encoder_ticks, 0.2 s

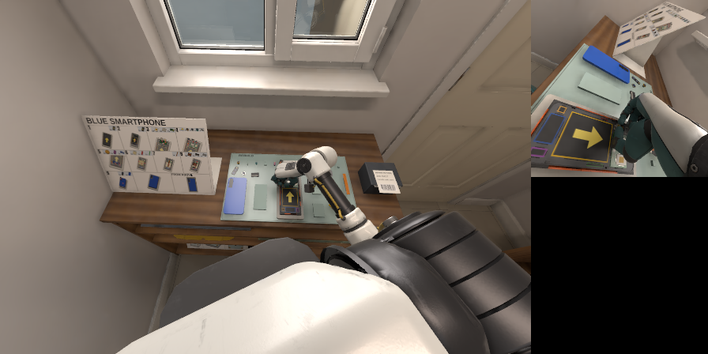R joints -4 24 110 50 -75 -42, 390 -252 34, 1 1 -100, 64 77 1, 0, tips 17 37 106, 19 57 108, 7 44 74, -10 40 66, -21 39 60. Torso joints 380. Base. Camera 64 -32 708, 49 -21 -85, -39 -92 0
2004,2326,3304,2615,1194,1569,0,17,37,106,19,57,108,7,44,74,-10,40,66,-21,39,60,380,0,0,2048

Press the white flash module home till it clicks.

2004,2326,3304,2615,1194,1569,0,18,36,106,18,54,108,7,44,74,-10,40,66,-21,39,60,380,0,0,2048
